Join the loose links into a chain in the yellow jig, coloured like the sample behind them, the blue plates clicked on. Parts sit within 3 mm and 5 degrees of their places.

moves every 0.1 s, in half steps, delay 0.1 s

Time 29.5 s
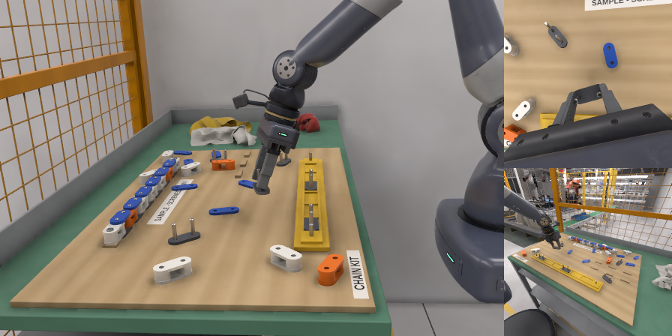C517 R501583497466594495486501599045e574467479

R587502569500524498500
R585504569500524500500
R577516559502522500500
R562534548502518498500
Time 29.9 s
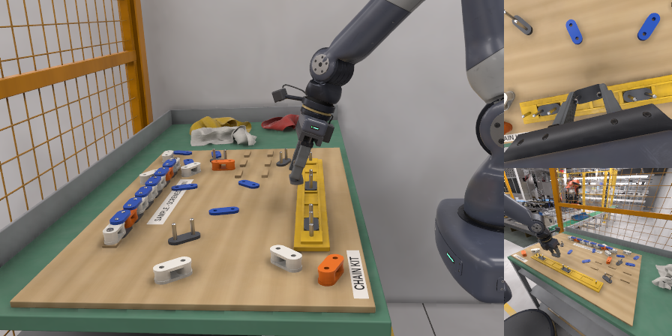C517 R519584511466594501505501600045e585464482

R537546531500510498500
R514546513
R504532503
hold
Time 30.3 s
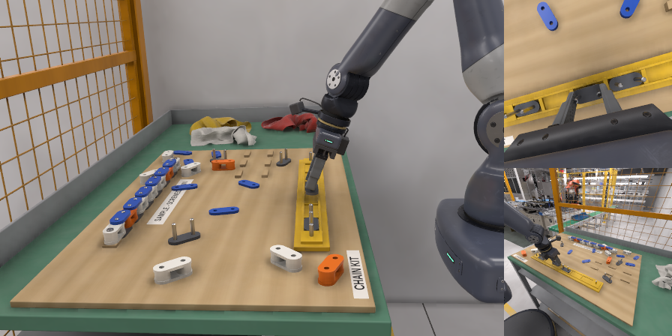C517 R526593517467594503511500599044e583465487

R500502500
hold
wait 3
R500500498
hold
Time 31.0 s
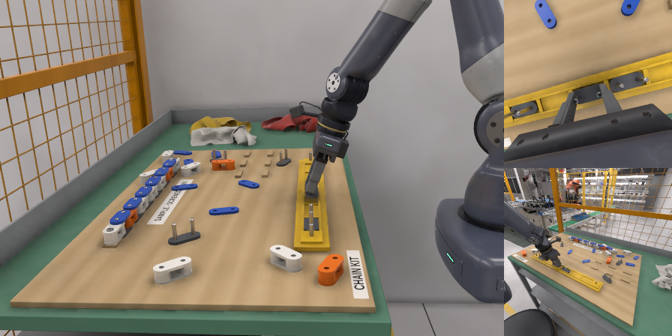C517 R526594517467594503511500599044e581466488

hold
R500500500500502500500
R498506500
R498510500500502500500
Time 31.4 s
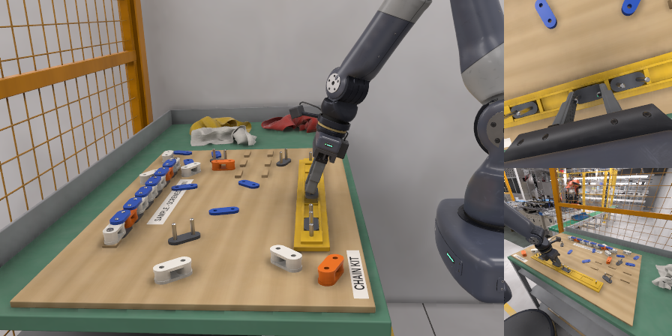C517 R526594516467594504511500599044e581466488

R500508502
R502504500
R500502500
R500502500
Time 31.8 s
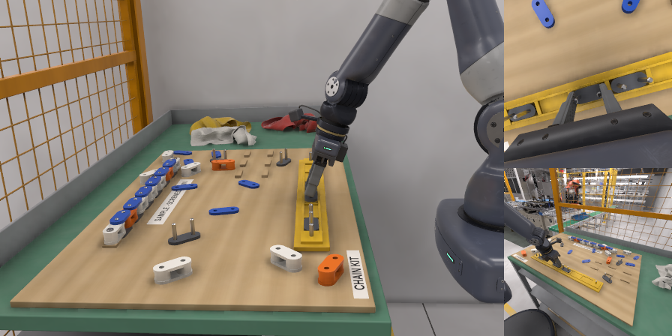C517 R526596516467594504512500599044e580467489

R500506500
R500508500
hold
hold
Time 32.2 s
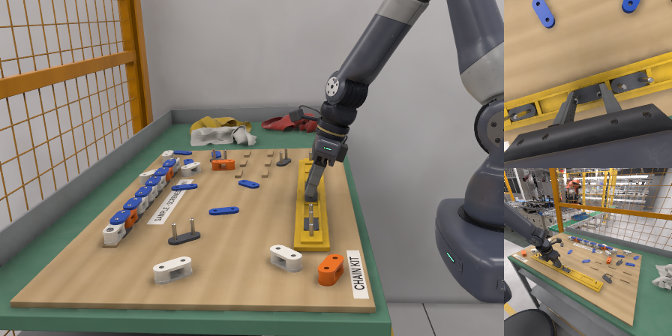C517 R526596516466594503512501599044e580467489

R502504500
R502502500
R502502502500500500500
hold
hold
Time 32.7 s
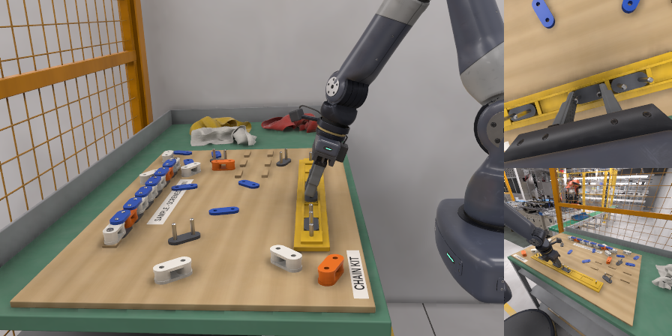C517 R526596516466594503512501599044e580467489

hold
R500502500
R500504500
hold
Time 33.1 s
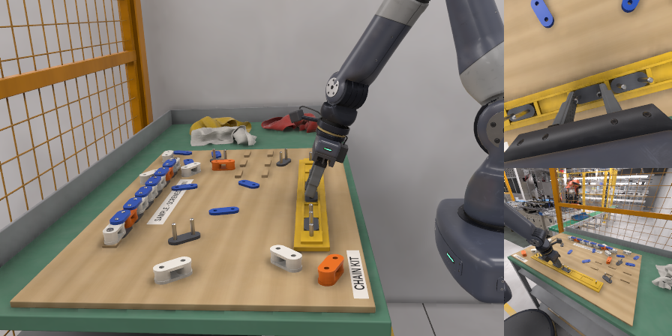C517 R526597517466594503512501599044e579467490

hold
R502500500
hold
R502500500500500500515
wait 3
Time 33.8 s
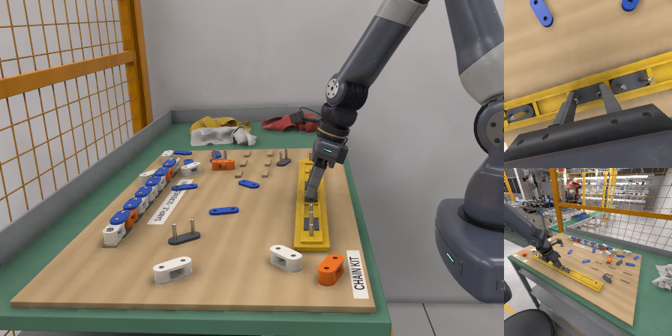C517 R526597517466594503512501599044e579468490

hold
hold
hold
hold
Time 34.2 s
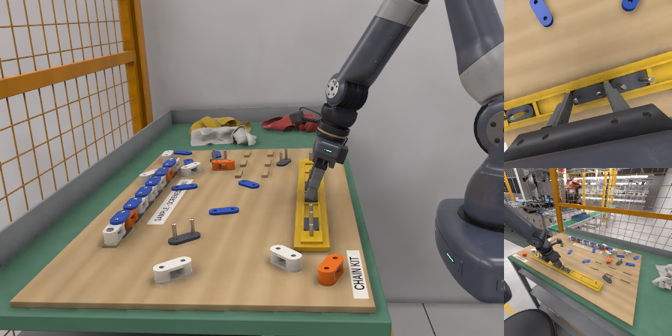C517 R526597517466594503512501599059e579468490

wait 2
R500468500
R496440497500502500500
R475440483499512496500
R449462466498522491500
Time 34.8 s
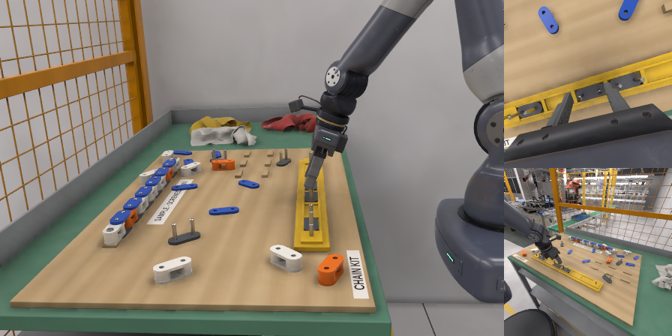C517 R525589516467594504514501599059e584465486

R427480456498528487500
R418492450496534487500
R414498448496536489500
R416500446494536489500
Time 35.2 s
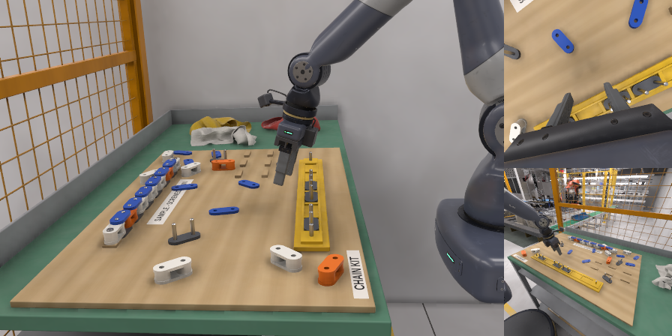C517 R506585505478597509538500592059e575467480

R416500446494536489500
R414500446494536489500
R414500446492534490500
R416500446489534492500
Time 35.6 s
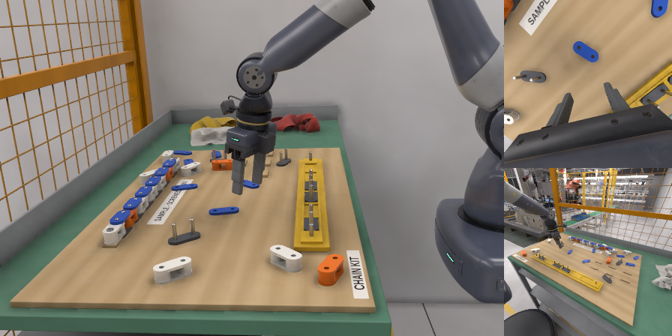C517 R490586495488599509559499581059e563472477

R417498444489534492500
R417500444491534492500
R420506447491532492500
R431512455491528494500
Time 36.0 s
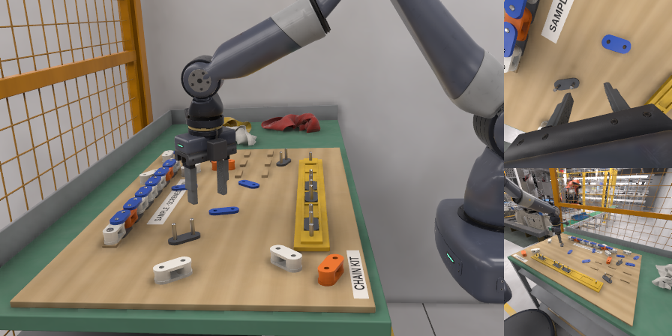C517 R471586482497600504578500563059e548483474

R451518469492520497500
R473522483496510499500
R489516494498504500500
hold
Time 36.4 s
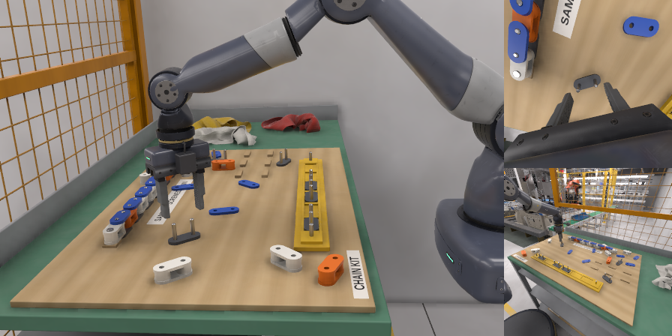C517 R462591476500600501585499553059e538494472

hold
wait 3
R504498503
hold
hold
